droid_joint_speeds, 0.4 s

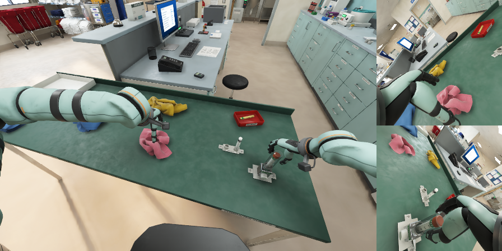R joints 30 87 -44 122 75 -49 42, 414 -316 160, -2 -1 -100, 91 40 -2, 41, tips 12 13 104, 18 66 105, 3 67 105. L joints 81 64 -72 131 85 -99 118, 429 143 267, 0 0 -100, -100 0 0, 81, tips 13 10 103, 18 -89 104, 3 -89 105. Torso joints 330. Base. Camera 98 5 641, 69 5 -72, 7 -100 0

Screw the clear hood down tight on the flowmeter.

[0.16, -0.33, 0.12, -0.78, 2.16, -0.80, -3.13, 0.50, 0.000, 0.000, 0.000, 0.000, 0.000, 0.000, 0.002, -0.003, 0.001, 0.00, 0.00, 0.00, 0.00, 0.00, 0.00, 0.00, 0.00, 0.000, 0.000, 0.000, 0.000, 0.000, 0.000, 0.000, 0.000, 0.000, 0.001, 0.000, 0.000, 0.000]
